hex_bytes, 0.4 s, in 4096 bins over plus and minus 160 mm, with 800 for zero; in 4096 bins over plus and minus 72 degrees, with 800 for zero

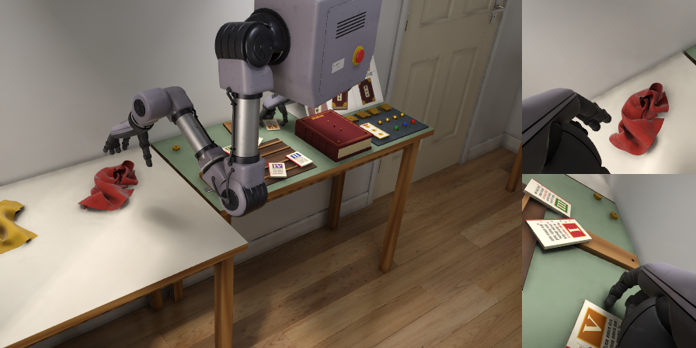R 85 1028 1914, 0 100 -1, -100 0 -8, 42, tips 15 7 120, 24 86 121, 5 44 74, -11 40 66, -27 38 60. L -317 802 1287, 0 100 0, 77 0 -64, 96, tips 15 12 123, 26 -105 124, 5 -106 125, -16 -106 122, -40 -102 103. Base. Camera 1039, 2 55 83, 100 -4 0

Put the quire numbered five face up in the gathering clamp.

80480885780080080098A7FD8367BC8007C97C3800800800800800800800800800800800800800800800000800800800800800800800800800800800800800800800800800800
